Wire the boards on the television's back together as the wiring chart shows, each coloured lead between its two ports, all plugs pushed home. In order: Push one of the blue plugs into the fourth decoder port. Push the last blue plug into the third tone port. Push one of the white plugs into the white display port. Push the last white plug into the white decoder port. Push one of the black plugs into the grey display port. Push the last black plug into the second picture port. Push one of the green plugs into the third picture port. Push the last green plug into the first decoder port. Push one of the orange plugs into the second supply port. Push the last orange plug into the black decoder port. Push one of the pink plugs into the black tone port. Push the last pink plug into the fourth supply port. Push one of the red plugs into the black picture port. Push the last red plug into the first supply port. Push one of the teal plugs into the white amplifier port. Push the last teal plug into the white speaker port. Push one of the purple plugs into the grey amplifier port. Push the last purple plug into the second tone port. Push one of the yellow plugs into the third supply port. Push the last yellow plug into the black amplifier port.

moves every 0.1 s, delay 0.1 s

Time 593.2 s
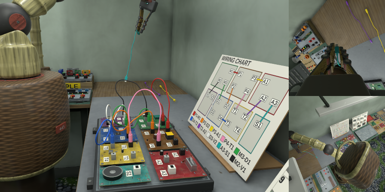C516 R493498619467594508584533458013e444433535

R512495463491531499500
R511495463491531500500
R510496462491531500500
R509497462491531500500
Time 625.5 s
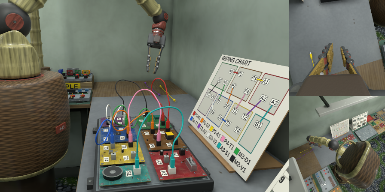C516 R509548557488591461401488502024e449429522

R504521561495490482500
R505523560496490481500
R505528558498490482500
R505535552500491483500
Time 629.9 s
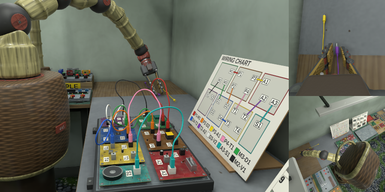C516 R520586589537582457407531479024e443465551

hold
hold
hold
hold
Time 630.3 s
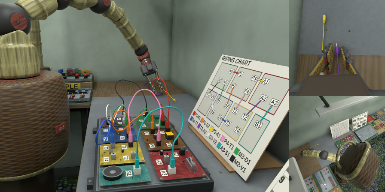C516 R520586589537582457407530479024e443466551

hold
hold
hold
hold
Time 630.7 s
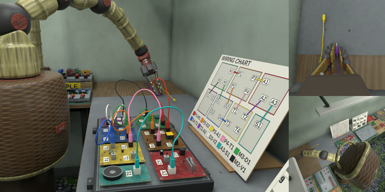C516 R520586590537582457407530479011e443466551

R499491498
R499483498500500499497
R499474499500500499497
R498469500500500500497
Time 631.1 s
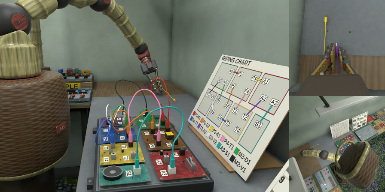C516 R520582589537582457407531479011e443463550

R498461501500500500497
R498457501500499501500
R499451501497493506500
R499448501493486512500
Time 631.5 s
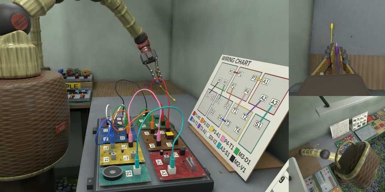C516 R520566590537583458407530476011e440453548

R500447502492482516497
R500448502491480517500
R500448501492478518500
R499450501492476519500
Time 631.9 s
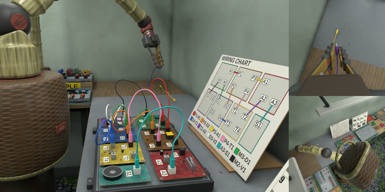C516 R520544591530585457414504449011e440443544

R499452500494476519500
R499454498494476518500
R500455495495475518500
R500456492496474518500
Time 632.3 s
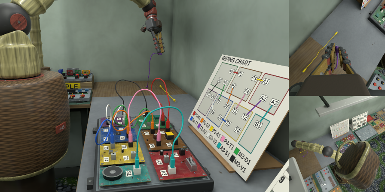C516 R520524591521589459441478422011e440436540

R500459487497474518500
R500461482498474517500
R500466477498473517500
R500469472499472517500
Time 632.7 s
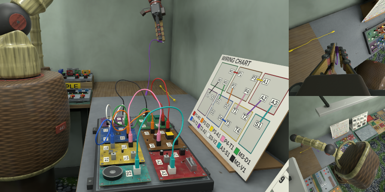C516 R521507585513592462484464408011e441429534

R500475468500472516500
R500480465501472515500
R500485463501472515500
R501489462502472514500
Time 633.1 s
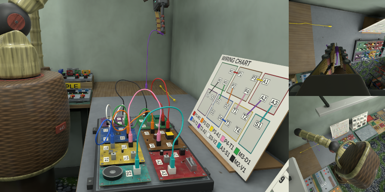C516 R522498571505594467532467411011e441419524

R501493462503471513500
R500495461503471513500
R500497460503471512500
R501498461504470511500
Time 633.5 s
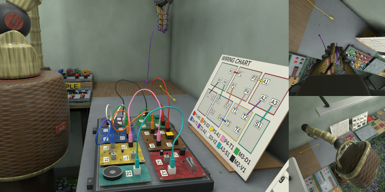C516 R523496554499596472572481433011e439411512

R500499461505470510500
R500499460505470509500
R500499459505470508500
R500498459506469507500
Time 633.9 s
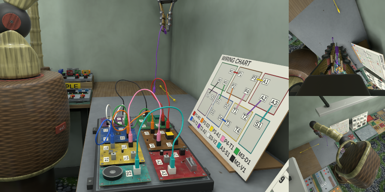C516 R523496537496598479596498471011e437405501

R500499459506469506500
R500499458506469505500
R500499457505470505500
R501498456505470504500
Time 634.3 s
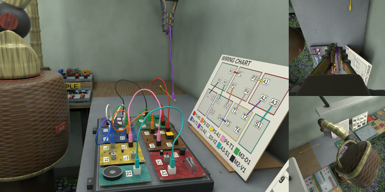C516 R524497519495599487598508518011e434400490

R501499455506470502500
R500499453506470501500
R499500451505470501500
R500500450504470500500
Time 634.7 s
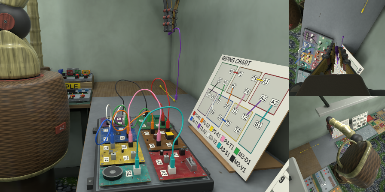C516 R525497499495600494580507560011e430396480

R501501451504472499500
R501503452504476499500
R500506454502482499500
R500507458501489499500
